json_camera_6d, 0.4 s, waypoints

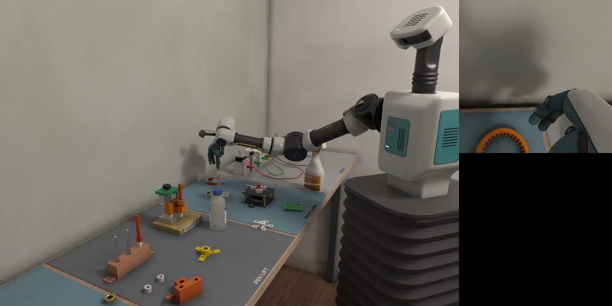R -69 50 1623, 1 96 26, -39 -24 89, 57, tips 15 11 125, 24 83 126, 7 83 126, -10 41 66, -21 39 60. Base. Camera 567, -1 -96 -26
{"arm": {"position": [-0.069, 0.050, 1.623], "rotation": [-0.923, 0.112, -0.369, -0.385, -0.238, 0.892], "gripper": 0.057, "thumb": [0.015, 0.011, 0.125], "index": [0.024, 0.083, 0.126], "middle": [0.007, 0.083, 0.126], "ring": [-0.010, 0.041, 0.066], "little": [-0.021, 0.039, 0.060]}, "base": [0.000, 0.000, 0.000]}

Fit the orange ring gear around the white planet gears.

{"arm": {"position": [-0.067, 0.096, 1.635], "rotation": [-0.923, 0.110, -0.369, -0.385, -0.239, 0.891], "gripper": 0.096, "thumb": [0.015, -0.012, 0.123], "index": [0.024, 0.106, 0.124], "middle": [0.007, 0.107, 0.126], "ring": [-0.010, 0.041, 0.066], "little": [-0.021, 0.039, 0.060]}, "base": [0.000, 0.000, 0.000]}
